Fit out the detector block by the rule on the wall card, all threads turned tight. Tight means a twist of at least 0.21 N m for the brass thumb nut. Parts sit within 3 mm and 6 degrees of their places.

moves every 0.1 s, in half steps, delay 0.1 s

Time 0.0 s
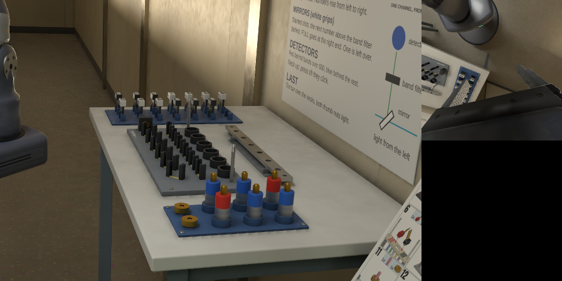C517 R387547709499600500415500552110e371490627

hold
B500499497
B501497488
R502500498 B503495476
B504493465
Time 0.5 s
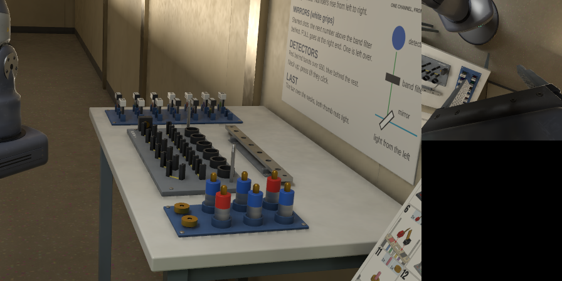C517 R390547709499600500416500555110e372490627

B505490454
B506488444
B507486436
B507485430
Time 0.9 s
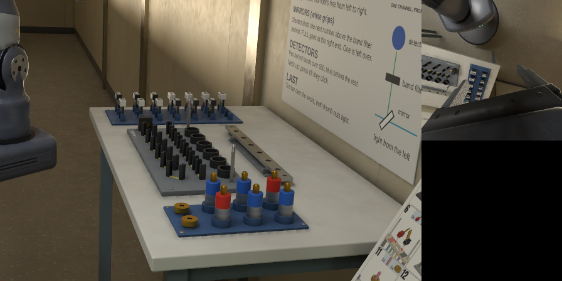C517 R407547703499600500425500566110e377490626

B508484426
B508483423
B508483423
B508483423
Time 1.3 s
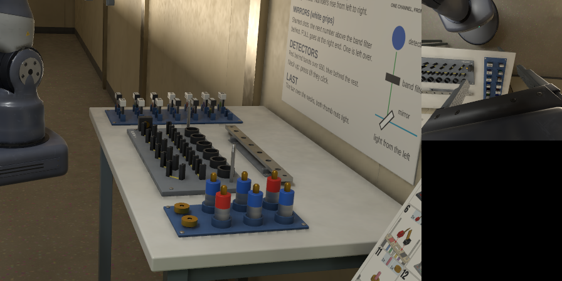C517 R432547691499600500442500582110e384490622

B507485428
B507486432
B506487440
B505489450
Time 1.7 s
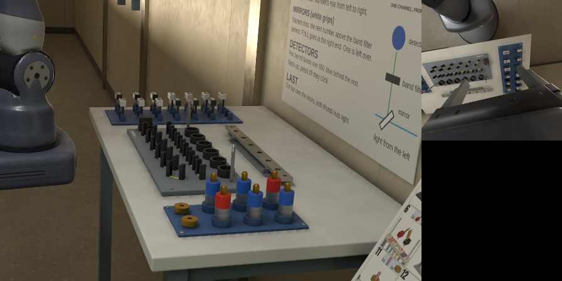C517 R452547674499600500461500592110e391490617

B504491459
B504493469
B503496481
hold
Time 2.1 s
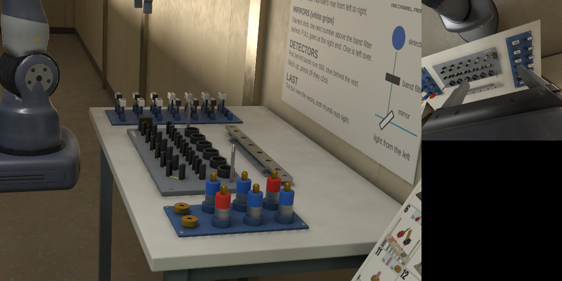C517 R461547663499600500471500596110e394490613

hold
hold
hold
R502502500500502500500
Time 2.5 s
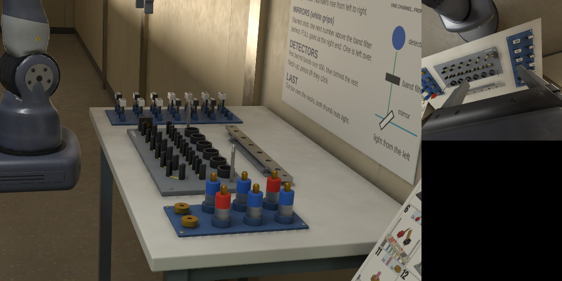C517 R461547663499600500472500596110e395490612

R510510514500514500500
R521520530500528500500
R531532549500544500500
R539540561502558500500
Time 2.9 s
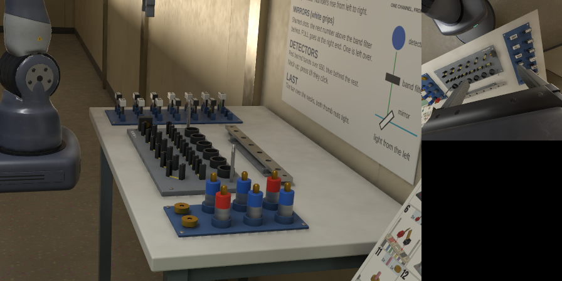C517 R464550667499600500486500599110e398490615

R546544567502562498500
R546546567500564498500
R544546567502564500500
R544544567502564500500
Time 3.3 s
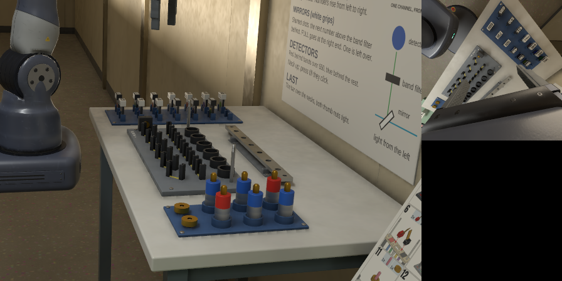C517 R474560682499600499533501594110e410490625

R544546567502564498500
R544546567502562498500
R544544567502564500500
R543542565500562500500
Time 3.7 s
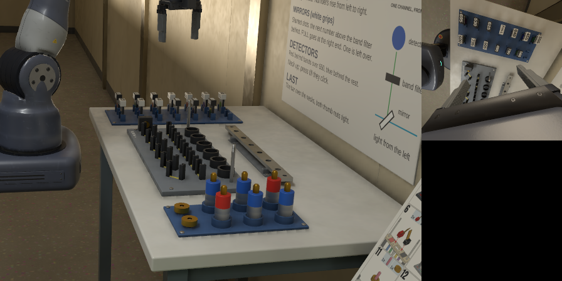C517 R483570697500600500573500568110e423494638

R539540559500558498500
R533536551502550498500
R523524535502536498500
R514514520502522500500
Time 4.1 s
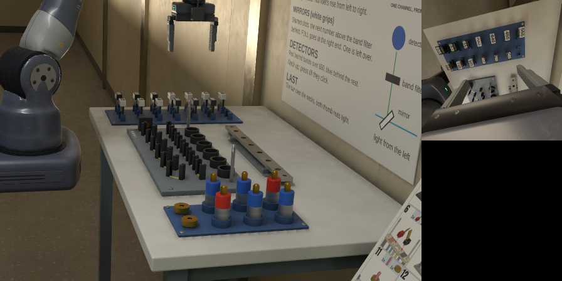C517 R492578709500600499594500534110e433501650

R506504506
hold
hold
hold
hold
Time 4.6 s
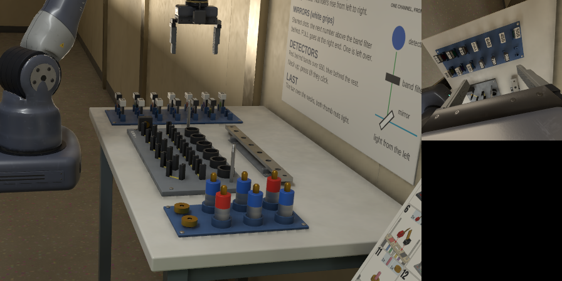C517 R493580711500600500596500528110e436503652

hold
R498498496
R498496496
hold
R500498496
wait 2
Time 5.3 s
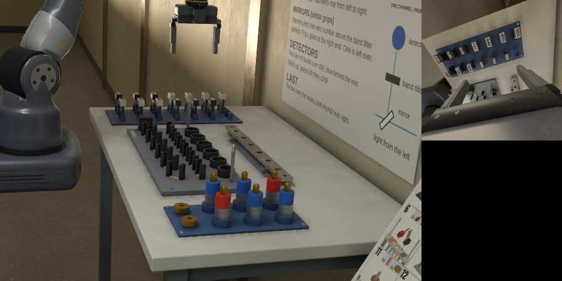C517 R493579711500600500596500528110e435503652

R492512494500500500460
R482530490500500500460
R470552487500500498460
R462568483500500498460
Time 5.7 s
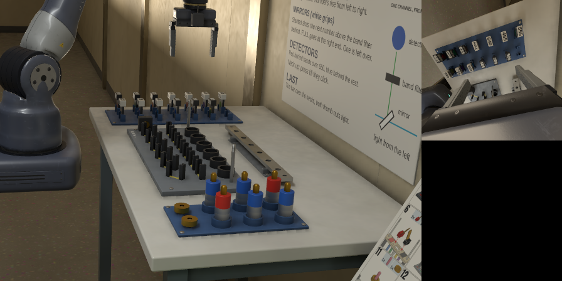C517 R491583710500600500596500528100e435502651

R464580481500500500460
R472578485500500500460
R482572490500500500460
R490558494500500500468
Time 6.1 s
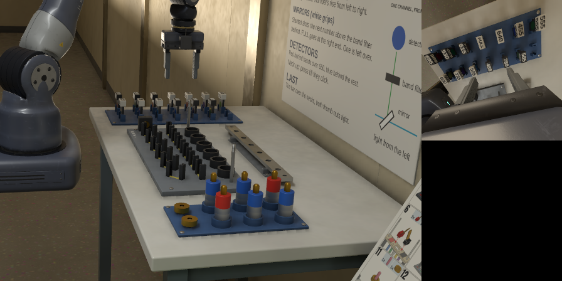C517 R484599707500600500596500528064e433502652

R496538496
R498524496
R498510496
hold
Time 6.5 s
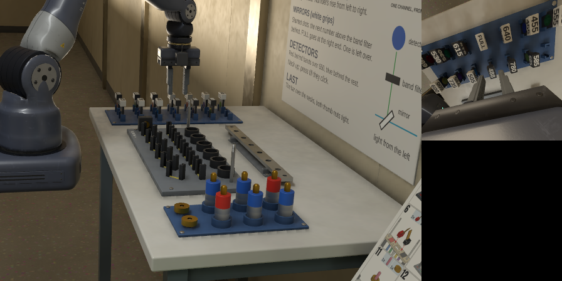C517 R483609706500600499596500528032e435504654

hold
R500514500502500500500
R500530500
R500536498
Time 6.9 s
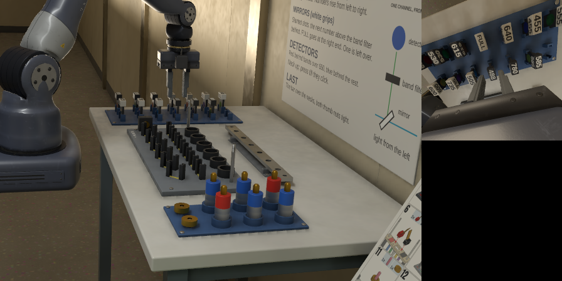C517 R482612706500600500596500528032e436504655

R500528498
R500516498
hold
hold
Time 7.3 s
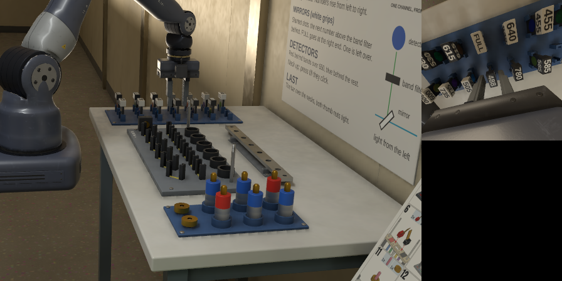C517 R483617706500600500596500528032e438506657

R500498498502500500469
hold
R500498498500500500500
hold
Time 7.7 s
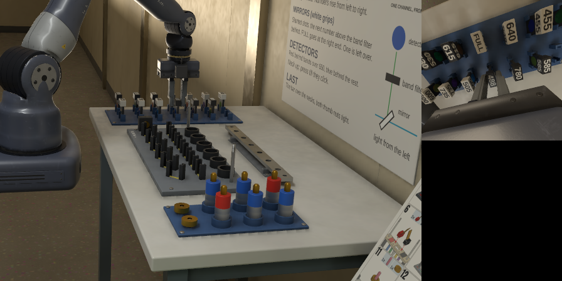C517 R483617706500600501596500528017e438506657

hold
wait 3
R498476498
R498450498
R498422496
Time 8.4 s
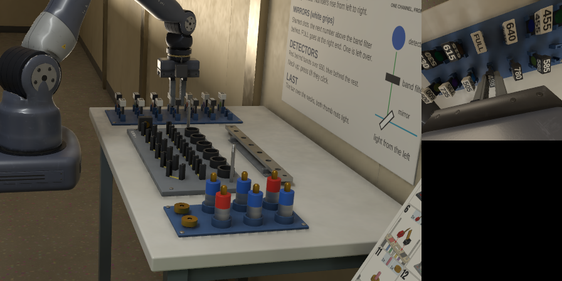C517 R483615706500600500596500528015e437506656

R500404488
R499406462
R497424434
R496454410
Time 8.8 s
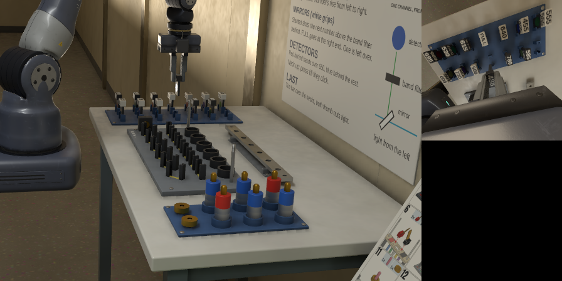C517 R482597703500600501596499528015e431499648

R496480396
R496496392
R493500388
R494508390498502500500
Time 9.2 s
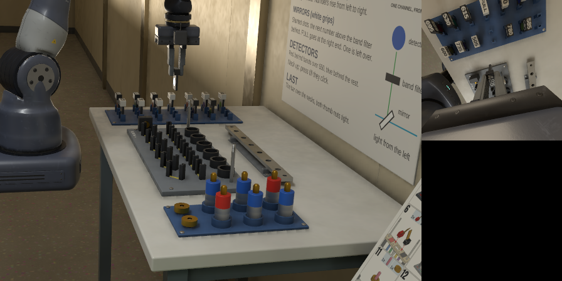C517 R481591682500600501596500528015e423493635

R496518398
R498540424498500500500
R499554452
R500548478
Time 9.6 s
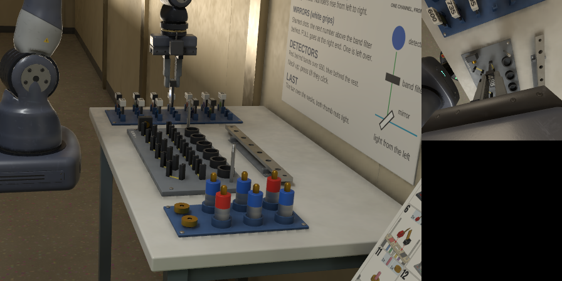C517 R480595661500600501596500527015e418491627

R498532492
R500516498
R500504498
hold
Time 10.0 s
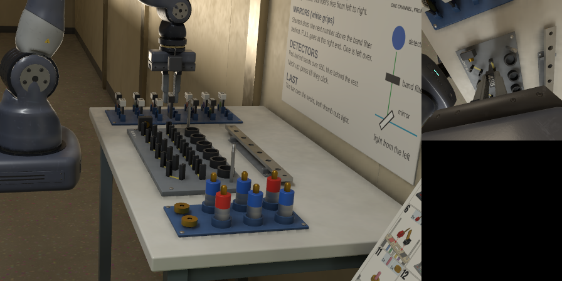C517 R480603659500600500596500527015e422492628

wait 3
R500500500
hold
R500500500
hold
hold
R502506498
R504512496
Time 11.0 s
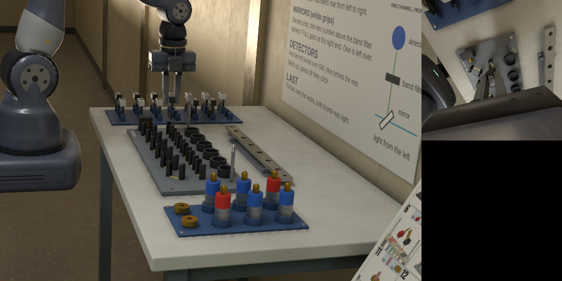C517 R480603659500600500596500527015e422492628

R502516496
R500516498
R498514500
R498512500
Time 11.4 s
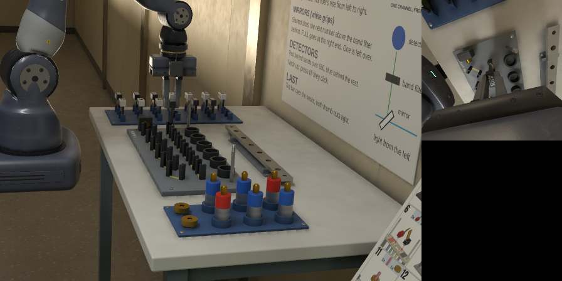C517 R481606658500600500596500527015e424493629

R500508498
R500504500
hold
hold
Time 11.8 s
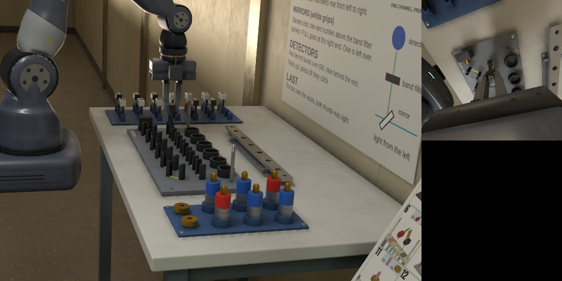C517 R481608658500600500596500527015e425493630

R500518500
R498536500
R498536500
R498524500
hold
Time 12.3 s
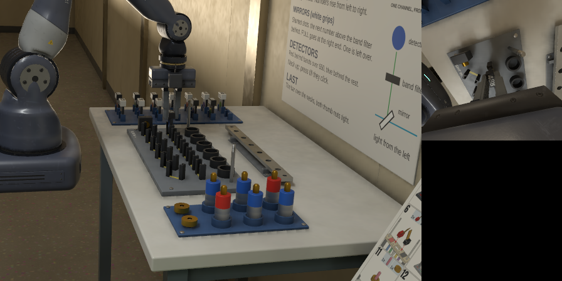C517 R481614658500600500596500527015e429495632

R498502500
hold
hold
R498502500500500500516
hold
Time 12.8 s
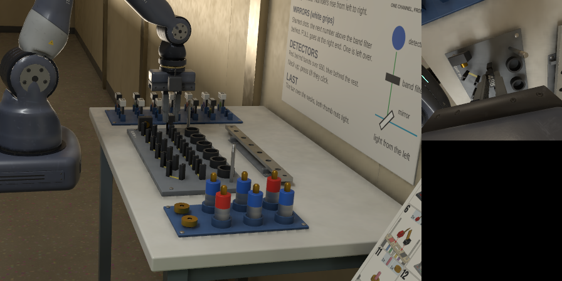C517 R481615658500600500596500527015e430495632

R500500500
hold
R500498498
hold
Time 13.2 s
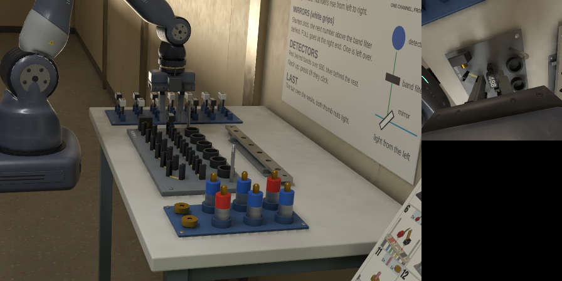C517 R481616659500600500596500527031e430495632

hold
R500480498
R498458502
R490436514
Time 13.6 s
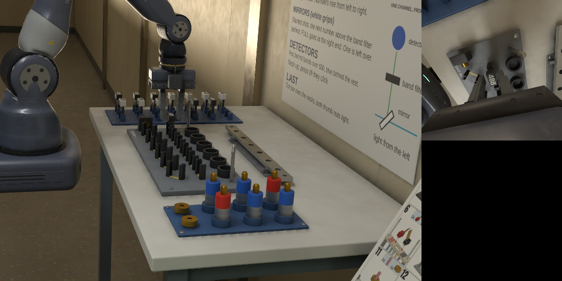C517 R481613658500600500596500527031e429495632

R483430532
R469448561
R460478581
R456496589
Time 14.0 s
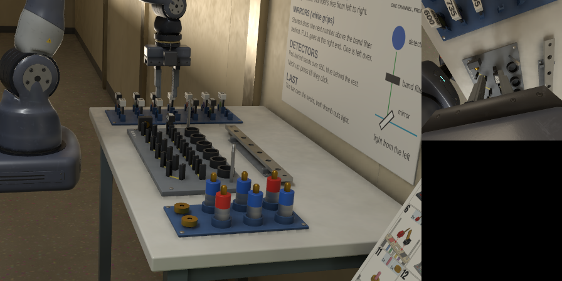C517 R476601668501600500596500527031e420492630

R454500591
R454502591
R456502589
R454502591
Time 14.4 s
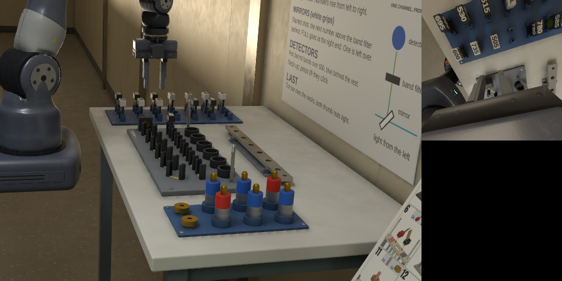C517 R466601688501600499596500527031e420493636

R454500591
R454502591
R458508585
R467524565
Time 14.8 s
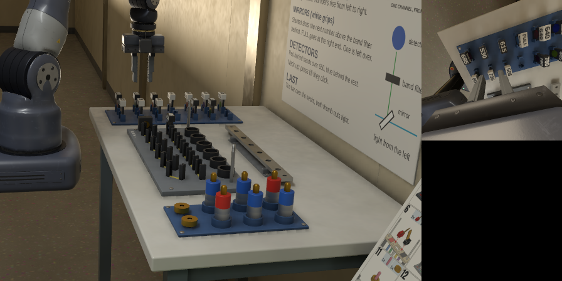C517 R457601708501600499596500527031e420496647

R479540542
R488538520
R496526506
hold
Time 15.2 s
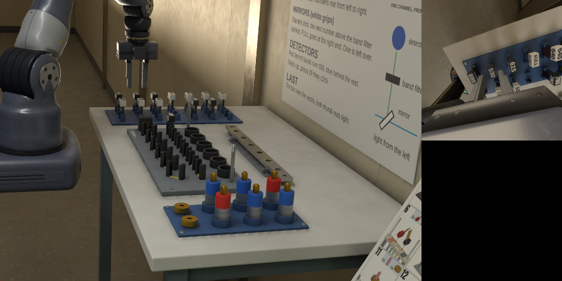C517 R453608716500600499596500527031e421500656

hold
R500500496502500500500
hold
R500498498
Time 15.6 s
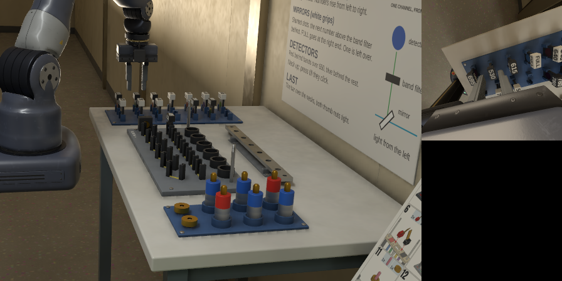C517 R453610716500600500596500527031e422500656

hold
hold
R502514498500498500500
R502530496
R502534496
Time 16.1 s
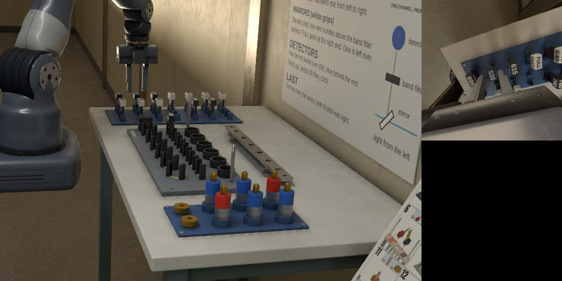C517 R453612716500600500596500528031e422501657

R500528498
R500514498
hold
hold
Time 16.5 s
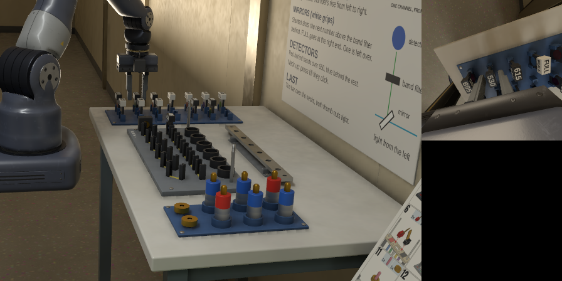C517 R453617716500600500596500528031e424502660

R500500498500500502469
hold
R500498498500500500500
hold
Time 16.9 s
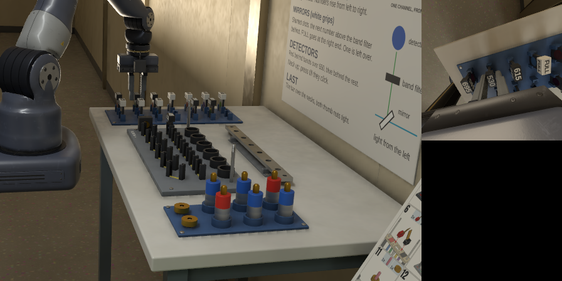C517 R453617716499600500596501528016e424503660

R498498498
hold
hold
hold
R500478498
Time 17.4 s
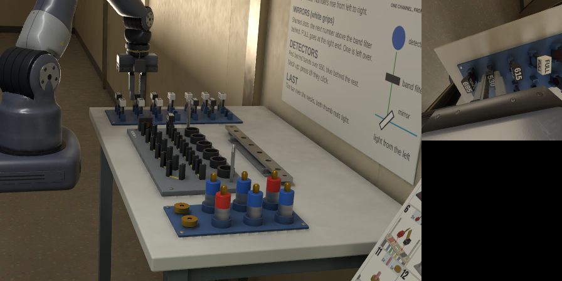C517 R453617716500600500596500528015e424503660

R500454498
R502424496
R504406490
R513408468
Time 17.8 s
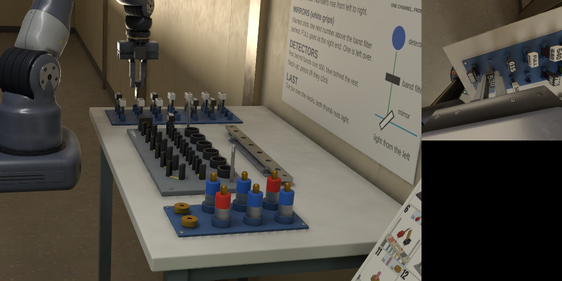C517 R453605716500600500596500528015e422500655

R525422443
R534454421
R540482409
R544496401
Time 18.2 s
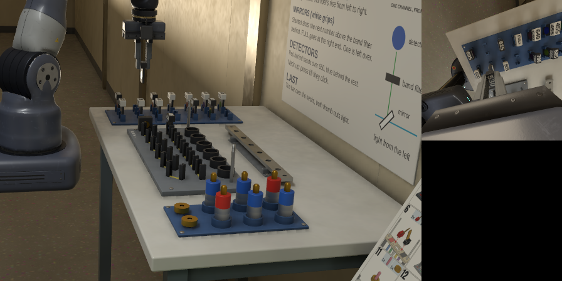C517 R459591703499600500596500528015e418494642

R546498399
R544498401
R544500401
R544500401
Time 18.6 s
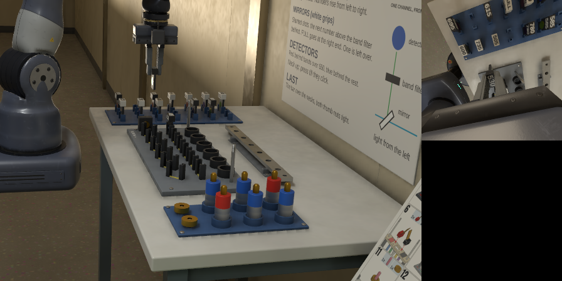C517 R468591682499600501596500528015e416492632

R544500401
R544500401498502498500
R546502401
R542514405
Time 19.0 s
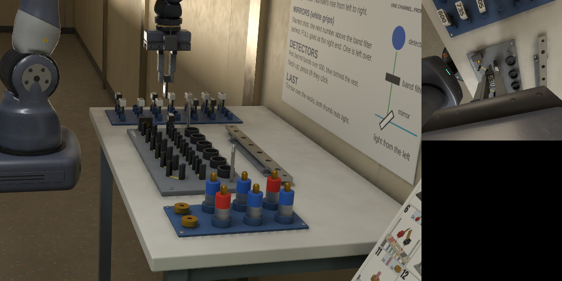C517 R478591661500600501596500528015e414491625

R538528413
R529548439
R515560466
R506550486
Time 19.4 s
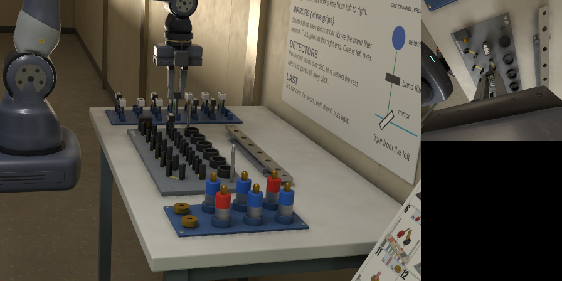C517 R484599645500600500596500527015e418491624

R502530496
R500514500
hold
hold
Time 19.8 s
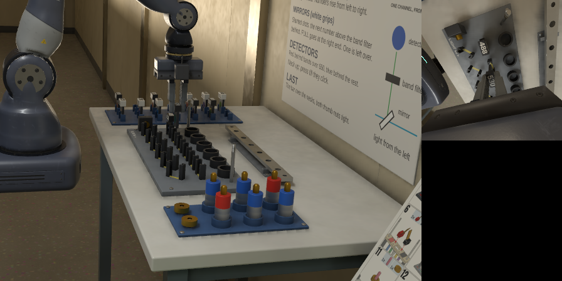C517 R485605644500600500596500527015e423492625

hold
R500504498
R500508500
R500516500
R498522500
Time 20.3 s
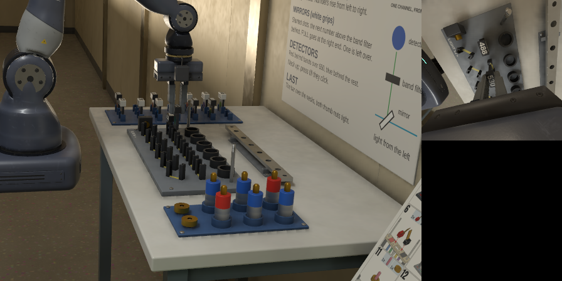C517 R485606644500600500596500527015e424492625

R498530498
R500536498
R500532498
R498522500
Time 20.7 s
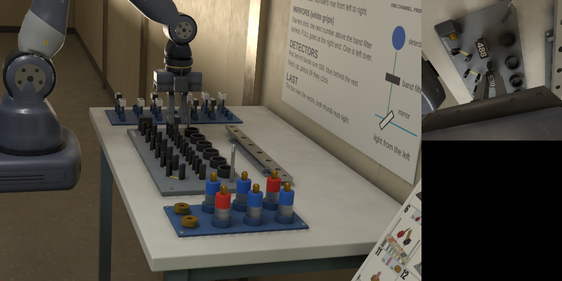C517 R485613644500600500596500527015e428494626

R498510500
hold
hold
R498500498500500500516
hold
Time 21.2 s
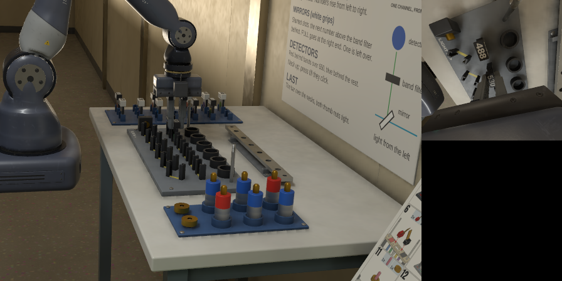C517 R485615644500600500596500527015e431494627

hold
hold
hold
hold
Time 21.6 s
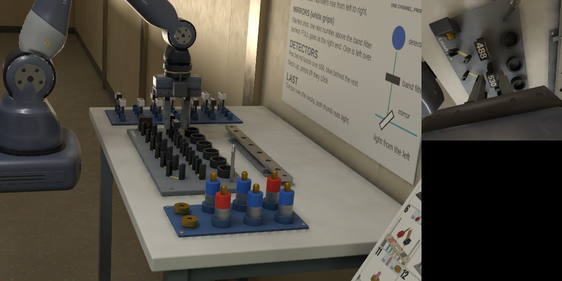C517 R485615644500600500596500527031e431494627

R500476500
R502452504
R507436524
R515432550
